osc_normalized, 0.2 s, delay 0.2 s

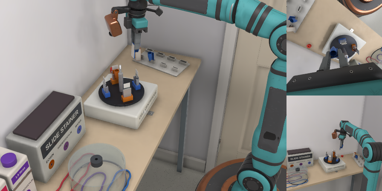R 584 -211 249, 5 3 -100, -53 85 0, 24. Camera 343 1014 943, 14 -79 -60, -99 -17 0

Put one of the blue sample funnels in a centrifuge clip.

[0.160, 0.201, 0.036, -0.010, 0.021, 0.014, 1.00]
